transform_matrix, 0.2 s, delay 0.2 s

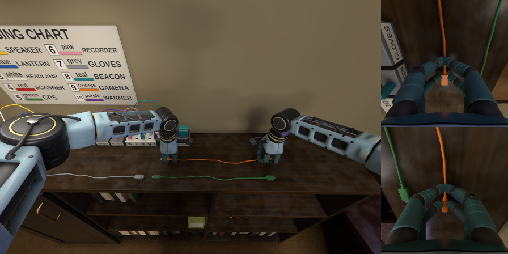R 525 -318 21, 0 0 -100, 100 0 0, 0, tips 19 -4 131, 19 5 132, -19 12 131, -19 -10 130. L 528 83 20, 0 0 -100, -100 2 0, 0, tips 19 3 131, 19 -6 132, -19 -13 131, -19 13 131. Base. Head 0 43. Camera 138 -1 572, 73 0 -68, 0 -100 0
right matrix: -0.004 1.000 0.002 0.525 1.000 0.004 -0.004 -0.318 -0.004 0.002 -1.000 0.021; gripper: 0.000; thumb: 0.019 -0.004 0.131; index: 0.019 0.005 0.132; middle: -0.019 0.012 0.131; ring: -0.019 -0.010 0.130
left matrix: -0.015 -1.000 0.005 0.528 -1.000 0.015 -0.002 0.083 0.001 -0.005 -1.000 0.020; gripper: 0.000; thumb: 0.019 0.003 0.131; index: 0.019 -0.006 0.132; middle: -0.019 -0.013 0.131; ring: -0.019 0.013 0.131
base: 0.000 0.000 0.000
head: 0.001 0.750

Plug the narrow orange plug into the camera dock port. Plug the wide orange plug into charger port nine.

right matrix: 0.000 1.000 -0.002 0.503 1.000 0.000 0.005 -0.246 0.005 -0.002 -1.000 0.064; thumb: 0.019 0.025 0.111; index: 0.019 -0.036 0.097; middle: -0.019 -0.027 0.101; ring: -0.019 0.029 0.101
left matrix: -0.008 -1.000 0.002 0.504 -1.000 0.008 -0.008 0.143 0.008 -0.002 -1.000 0.066; thumb: 0.019 -0.025 0.111; index: 0.019 0.035 0.098; middle: -0.019 0.027 0.103; ring: -0.019 -0.026 0.102
head: 0.002 0.750
